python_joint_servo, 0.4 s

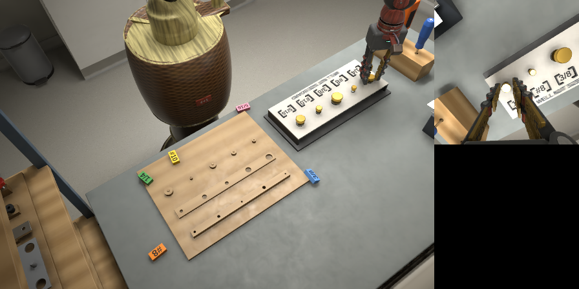R joints -47 31 27 77 0 45 -110, 479 479 74, 0 0 -100, -39 -92 0, 30. Torso joints 261. Base. Camera 1026 -256 891, -55 19 -81, 45 89 -9
arm.servo_j([-0.818, 0.540, 0.474, 1.336, -0.003, 0.788, -1.917])
arm.gripper.move(0.030)
torso.move(0.261)
base.move(0.000, 0.000, 0.000)

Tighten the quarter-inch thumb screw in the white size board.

arm.servo_j([-0.819, 0.539, 0.475, 1.336, -0.007, 0.789, -2.812])
arm.gripper.move(0.000)
